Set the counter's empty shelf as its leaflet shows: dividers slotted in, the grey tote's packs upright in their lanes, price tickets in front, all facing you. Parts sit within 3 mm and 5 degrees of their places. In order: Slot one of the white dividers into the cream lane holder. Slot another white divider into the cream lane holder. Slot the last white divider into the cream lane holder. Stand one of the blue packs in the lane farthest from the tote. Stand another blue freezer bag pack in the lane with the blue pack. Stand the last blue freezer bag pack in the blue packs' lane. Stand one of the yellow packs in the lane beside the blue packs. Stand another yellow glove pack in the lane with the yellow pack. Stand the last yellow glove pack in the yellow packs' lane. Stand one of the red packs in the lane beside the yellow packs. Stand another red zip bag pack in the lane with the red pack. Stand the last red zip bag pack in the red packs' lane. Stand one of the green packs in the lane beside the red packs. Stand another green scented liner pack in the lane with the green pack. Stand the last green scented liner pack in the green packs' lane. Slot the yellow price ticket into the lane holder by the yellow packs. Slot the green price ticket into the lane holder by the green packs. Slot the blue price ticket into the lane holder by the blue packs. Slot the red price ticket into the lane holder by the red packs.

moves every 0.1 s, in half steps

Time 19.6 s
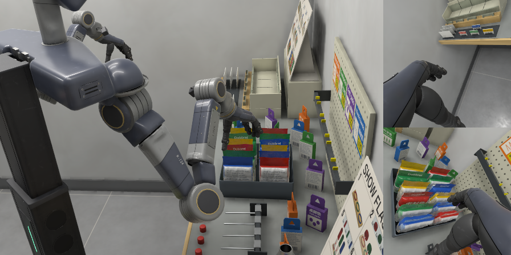C528 R523666535499600500576500565096t515488623i521606624m504606625r487607622l472604602e493665458 L413648680500600500425500434096t515512623i521394624m504394625r487393622l472396602e356648622

R500500497 L500498497
hold
Li501500500r500511501l500502501
Li502500500m501500500r500542494l502524507
Lm502500500r502564467l506554496
Lr503552448l507562468
Li501500500r502523454l504539454
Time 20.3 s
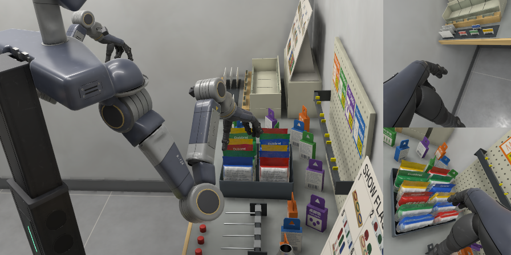C528 R523666535499600500576500565096t515488623i521606624m504606625r487607622l472604602e493665458 L413648680500600500425500434096t515512623i523394624m506394625r489456592l477449599e356648622

Lr501504475l502512462
hold
Lr500500498
R498492499 L498494499r500500498l500500498
R498478499e502480501 L498480499e502482501
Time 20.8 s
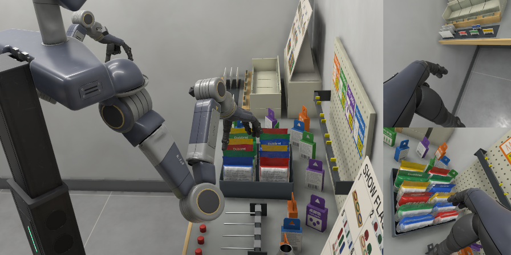C528 R523666535499600500576500565096t515488623i521606624m504606625r487607622l472604602e494665458 L413647680500600500425500434096t515512623i524395624m506394625r490460567l479461561e356648623

R500464497e497464500 L500462497e500464500
R500456497e500456500 L498452496e500456500
R497454498e504456501 L498452496e500456503
R498458499e502458501 L500458497e502458501
R500472497e494468498 L500472497e500468497
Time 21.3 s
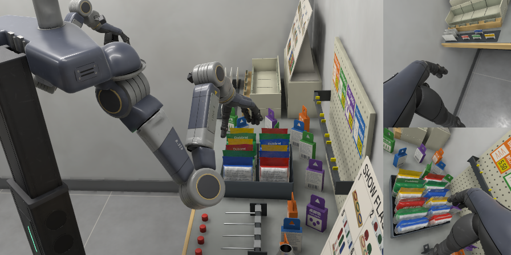C528 R523654535499600500576500565096t515488623i521606624m504606625r487607622l472604602e494653458 L413635680500600500425500434096t515512623i524395624m506394625r490460566l478461560e356637623

R500488497e494486498
hold
hold
hold
hold
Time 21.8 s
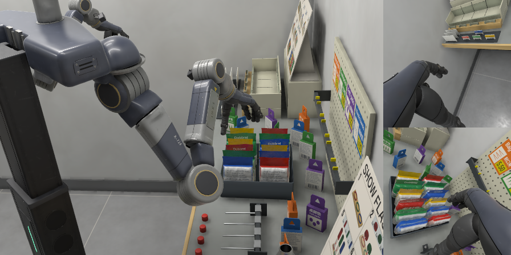C528 R523653535499600500576500565096t515488623i521606624m504606625r487607622l472604602e493651458 L413634680500600500425500434096t515512623i524395624m506394625r490460566l478461560e355635622

R501496471 L499512477500496500500t500495501i500508501m500505500
R505494442 L498530454500490500500t500488501i500515501m500512500
R508492417 L489546436501486498500i500514501m500512500
R510490401 L478556425501484498500t500487500i500511500m500512500
R510488394e440504457 L462558426500482500500t500487500i500511500m500512500
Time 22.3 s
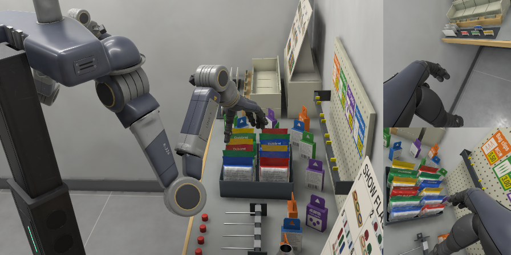C528 R525651518500600501576500565096t515488623i521606624m504606625r487607622l472604602e482654450 L411644668501600500431501427076t515499624i524410626m506407625r490460566l478461560e354648610

R511490395e445500460 L449554434503482500500t500486500i500511500m500512500
R512490398 L435548446503484500500t500487500i500511500m500512500
R512490398e459506488 L423540457501484498500t500488500i500512500m500512500
R510488397498500499500e473514510 L412532469501484498500t500490500i500512500m500512500e534542418
R508490403e489516519 L405526478503486500500t500491500i500513500m500512500e552536439
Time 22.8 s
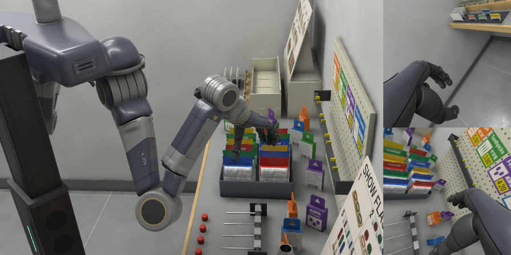C528 R529648489500600501576499565096t515488623i521606624m504606625r487607622l472604602e469656445 L392657654502600504445504417038t515480624i524429626m506426625r490460566l478461560e358663584

R507492421e499510514 L401524483503488500500t500491500i500506500m500512500e550526457
R505496442e502500501 L406520487503490500500t500491500i500506500m500505500e540516475
R502498470 L441512492501494498500t500497500m500505500e521506491
Lt500496500
R498498499 L497500500499500502500t500498499i500502499m500503499
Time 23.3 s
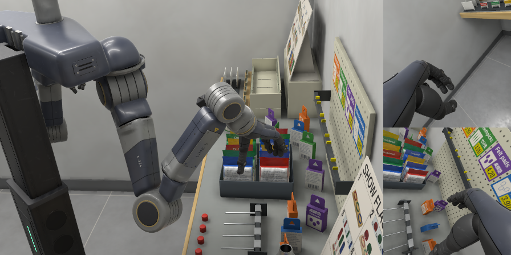C528 R530647476500600501576499565096t515488623i521606624m504606625r487607622l472604602e468657446 L374661651504600506451507413018t515471624i524438626m506437626r490460566l478461560e367668577

Lt501492498i499504498m500505498r500499498l501500498
Lt500499500i500499500m501500500r500499500l501500500
L496498499r500500501
L486498502502498501500l500500501
L474500506502496504500m500499500e503500507
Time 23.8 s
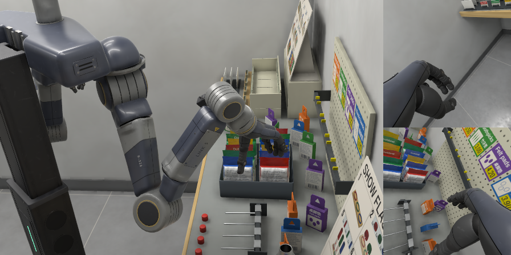C528 R530647476500600500576500565096t515488623i521606624m504606625r487607622l472604602e468657446 L373661651502600506452506413015t515468624i524438626m507438625r490460566l479461560e367667577

L461498506502494504500e503498512
L451498507502494504500e501498513
L441498507503492507500e501496516
L432498505503492507500e503496520
L426498504504492505500e504496522
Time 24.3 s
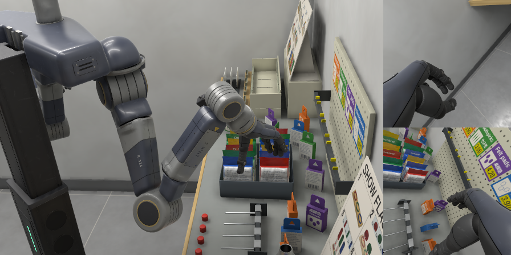C528 R530647476500600500576500565096t515488623i521606624m504606625r487607622l472604602e468657446 L358661654497600508457506410016t515469624i524438626m507438625r490460566l479461560e367667581

L424500500502490504500e504496525
L425502495502490504500e506494526
L427504492503490502500e507494527
L432510488502492501500e510492527
L439512486501494498500e510492527
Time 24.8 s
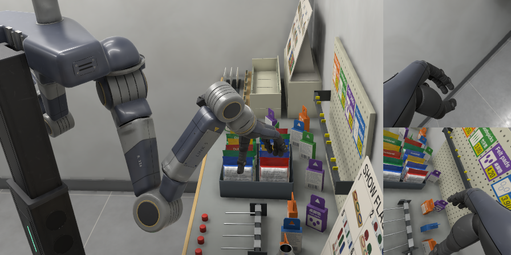C528 R530647476500600500576500565096t515488623i521606624m504606625r487607622l472604602e468657446 L338662652494599510465507407016t515469624i524438626m507438625r490460566l479461560e369665589

L446516483502494497500e510492527
L454520482501494496500e513492527
L463520483502496494500e511492525
L470522483502496494500e511492523
L479522485502498494500e512492521
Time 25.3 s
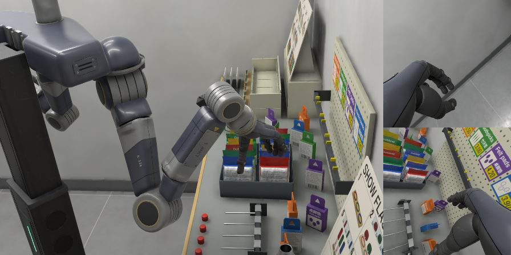C528 R530647476500600500576500565096t515488623i521606624m504606625r487607622l472604602e468657446 L326668648499599512470511405016t515469624i524438626m507438625r490460566l479461560e372663596

L487520488502500494500e510492517
L491516489502500494500e508494513
L494512491501500496500e505496511
L496508495e504498508
hold
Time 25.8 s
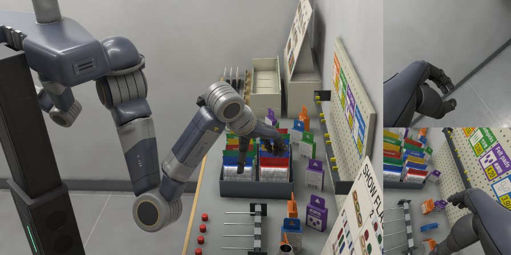C528 R530647476500600500576500565096t515488623i521606624m504606625r487607622l472604602e468657446 L324672646504599513471514405016t515469624i524438626m507438625r490460566l479461560e374661599

L498500499501500498500
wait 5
L500500497
hold
hold
L498498499
hold
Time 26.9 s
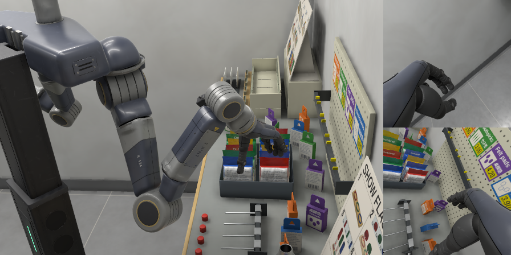C528 R530647476500600500576500565096t515488623i521606624m504606625r487607622l472604602e468657446 L324672646504599514471514405016t515469624i524438626m507438625r490460566l479461560e374661599

L498500499 B500502496
B501507490
B503512483
B504517476
B504521468
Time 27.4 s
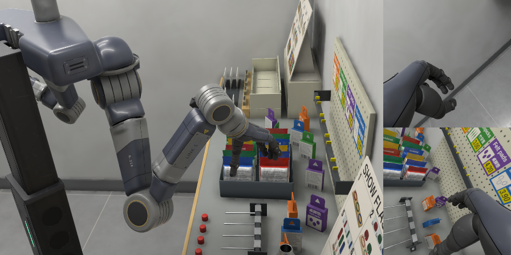C528 R525647473500600500580500560096t515488623i521606624m504606625r487607622l472604602e463657447 L330672655505599514465514407016t515469624i524438626m507438625r490460566l479461560e376661605

R498498503 B505525462
B506529456
B508534450
B509537445
B510540440
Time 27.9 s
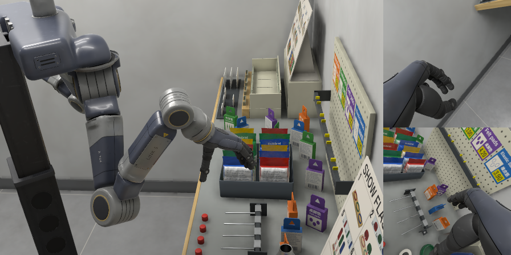C528 R507647467500600500590500544096t515488623i521606624m504606625r487607622l472604602e442657453 L350672683508599512448514416016t515469624i524438626m507438625r490460566l479461560e386661624

B510543435
B511546430
B512548427
B513550425
B513552422
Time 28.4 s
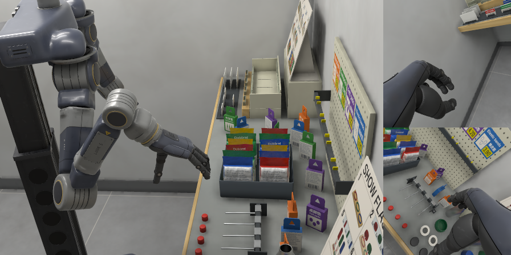C528 R482647465500600500598500520096t515488623i521606624m504606625r487607622l472604602e414657469 L384672714510599510429514431016t515469624i524438626m507438625r490460566l479461560e406661649

B513553420
B514553419
B514554419
B514554419
B513553420
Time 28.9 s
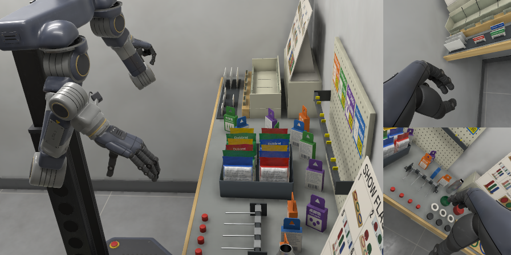C528 R450647473500600500599500486096t515488623i521606624m504606625r487607622l472604602e389657497 L442672740513599506409514460016t515469624i524438626m507438625r490460566l479461560e437661670

B513552421
B513551423
B513549426
B512547430
B511544433
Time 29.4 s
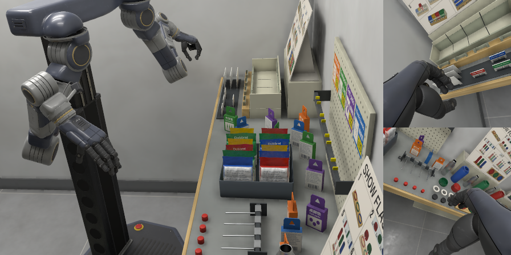C528 R426647487500600500591500458096t515488623i521606624m504606625r487607622l472604602e374657528 L495672745514599502402514488016t515469624i524438626m507438625r490460566l479461560e471661680

B510541437
B509538442
B508535448
B507531454
B506527460
